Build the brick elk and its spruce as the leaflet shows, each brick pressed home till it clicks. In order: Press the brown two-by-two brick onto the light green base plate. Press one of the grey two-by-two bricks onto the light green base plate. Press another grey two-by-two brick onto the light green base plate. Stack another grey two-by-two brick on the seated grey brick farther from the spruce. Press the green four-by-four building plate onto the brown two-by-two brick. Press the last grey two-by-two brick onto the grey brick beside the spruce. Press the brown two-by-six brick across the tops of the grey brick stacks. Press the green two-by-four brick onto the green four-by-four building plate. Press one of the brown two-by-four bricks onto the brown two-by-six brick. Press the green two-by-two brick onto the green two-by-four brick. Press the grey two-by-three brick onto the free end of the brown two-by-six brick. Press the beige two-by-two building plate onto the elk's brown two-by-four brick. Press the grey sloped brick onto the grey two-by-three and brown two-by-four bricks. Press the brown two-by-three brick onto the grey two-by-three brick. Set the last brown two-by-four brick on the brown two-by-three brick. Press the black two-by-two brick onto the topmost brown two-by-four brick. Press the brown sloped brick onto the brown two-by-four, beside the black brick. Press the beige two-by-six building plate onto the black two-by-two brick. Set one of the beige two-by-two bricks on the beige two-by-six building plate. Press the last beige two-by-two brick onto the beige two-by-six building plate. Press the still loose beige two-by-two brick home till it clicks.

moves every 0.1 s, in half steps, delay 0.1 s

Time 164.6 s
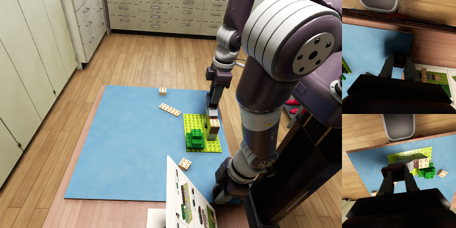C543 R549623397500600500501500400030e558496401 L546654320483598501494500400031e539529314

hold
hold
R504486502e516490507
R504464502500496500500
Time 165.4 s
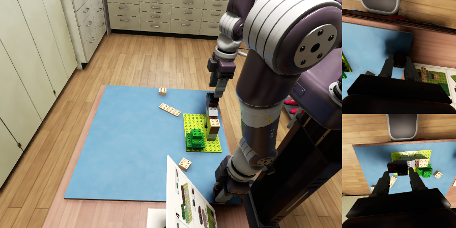C543 R550614401500600501517501401051e563488407 L546651321487599502496502400031e539526316

R507502568500446500500 L511458561502474458500
R509508568502444498500 L508448580491462470500
R507510568502442498500 L510444597483450483500
R507512570500440500500 L509442607482444495500
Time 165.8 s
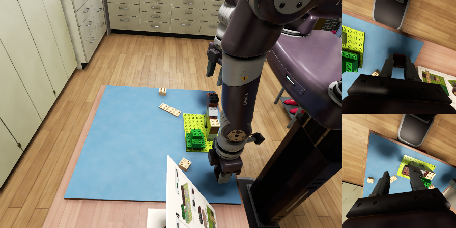C543 R551614417501600500560500420051e560487420 L547640337513599501522498402031e538512341

R509512568500440502500 L511444607486440505500
R509512566502440502500 L507446598488438507500
R507512564504440500500 L500444596490438508500
R505512562504440500500 L495442600492438510500
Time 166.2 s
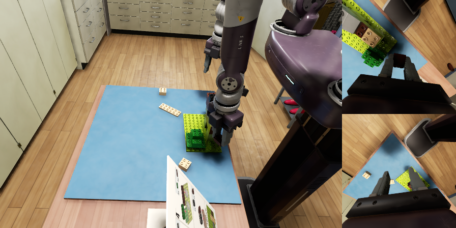C543 R553617430500600499586499449051e561490430 L549630358511599496558490419031e545503359

R505512564502440500500 L499444604494438510500
R509512568502440500500 L499444608493438512500
R509516570504438500500 L499448610493438512500
R509520572504438500500 L501458612489442514500
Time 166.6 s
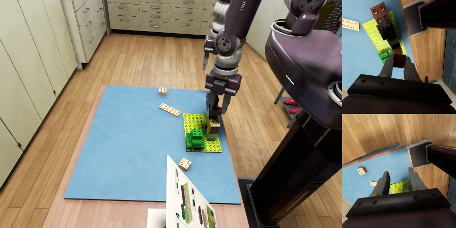C543 R554620444500600499600500493051e562493442 L548617381506600493589492455031e559493373

R509524568502442500500 L501476606485448513500
R507532558502450500500 L500514580485458511500
R506534544502460500500 L500544550492468510500
R503526524502472500500 L499542522496482506500
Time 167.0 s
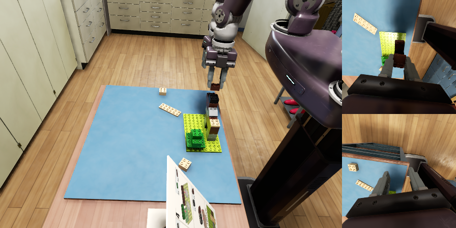C543 R556627460500600499592500538051e563501456 L548615404501599483600498496031e568498388

R502516506502486500500 L500524502500492502500
R502506498502494500500 L502510496
hold
hold
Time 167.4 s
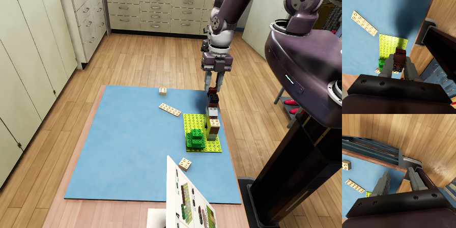C543 R556630462500600500588500548051e564503457 L548620406501598483600500502031e567501390

hold
L504504496
L506510490500502500500
L506508490
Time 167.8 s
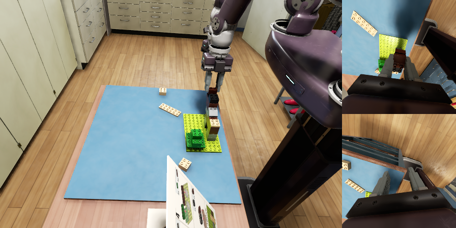C543 R556630462500600500588500548051e564503457 L548621406501598483600500502031e567502390

L504504494
L502504498
L502506498
L502506496
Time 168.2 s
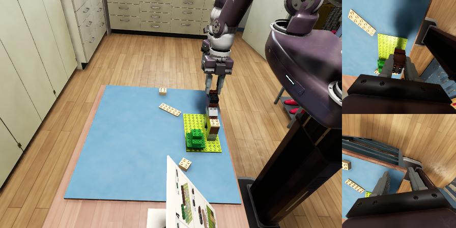C543 R556630462500600500588500548051e564503457 L548623405501598483600500501031e567503391

L502504494
L502504494
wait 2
L502508492
L502514490
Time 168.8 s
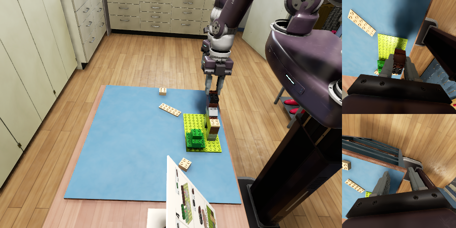C543 R556630462500600500588500548051e564503457 L548623405500599483600500501031e566503391

L503518488
L503518486
L502510490
L502504494
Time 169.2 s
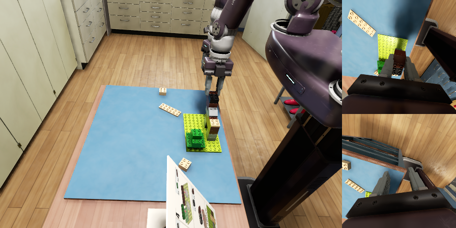C543 R557630462500600500588500548051e564503457 L548624405500599483600500501031e566503391

L502502496
hold
hold
L502502496498500500510
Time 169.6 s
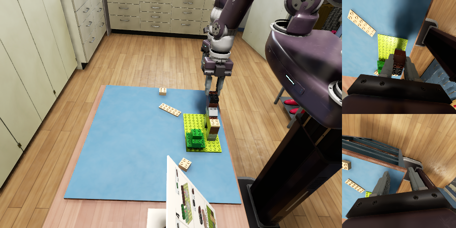C543 R556630462500600500588500548051e564503457 L548624405500599483600500501031e566503391

hold
L502496496
L502474496
R500500496502500500500 L500454492500502500500
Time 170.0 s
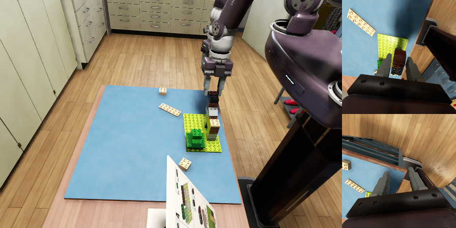C543 R556630462500600500588500548051e564503457 L548622405500598483600500501041e567502390

R491502488508498492500 L488452461502510496500
R475506475515494485500 L471462427506518492511
R450512456519488477500 L458492404508524492500
R431518439517482473500e392530421 L455524396508526492500e472496467
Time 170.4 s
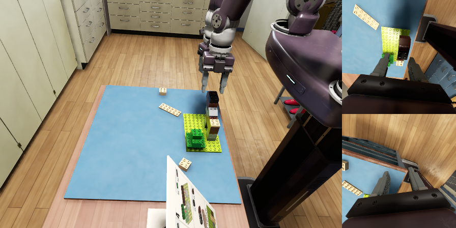C543 R551632457511599510585486551051e550505448 L543615392502599487599497489052e562494379

R421524424499478484500 L455538396508528492500e439520439
R416524416480476499500e463516472 L457540398510528494500e435524433
R412524416475474517500e468524462 L461540400510528498500e466514462
R406524414479472531500 L461542400510530500500
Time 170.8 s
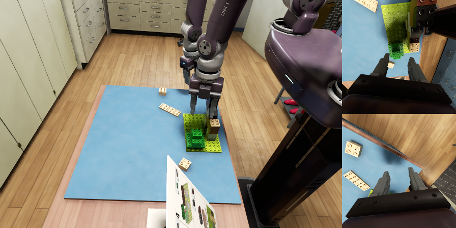C543 R534637442516599506575484565051e539510438 L533623372504600492595494471052e552497368

R400524415486472539500 L457548398510530500500
R396522421494474540500 L457558400508528502500
R415518432499478520500 L464564422506524504500
R440514447500484496500 L474564447504518504500
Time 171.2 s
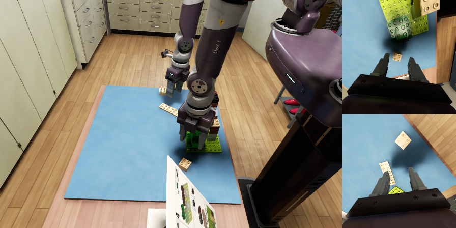C543 R511643423492600500559505581051e534518424 L523636349502600499586498449052e538510347

R465508468501492488500 L487548471502512504500
R483502485500496490500 L496530490
R494498496500498494500 L502514500500502502500
hold
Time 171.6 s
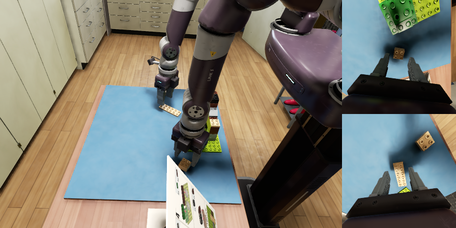C543 R506645418500600500555500583051e533522421 L522644345500600500583500444052e535517344

hold
hold
R500516500
R500534500
